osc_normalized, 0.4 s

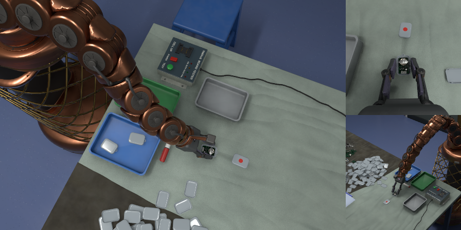R 757 -101 27, 66 12 -75, 17 -99 0, 35. Camera 722 -302 910, -13 28 -95, 92 40 -1

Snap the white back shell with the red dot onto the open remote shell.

[0.154, 0.023, 0.159, 0.003, -0.039, -0.079, -0.05]
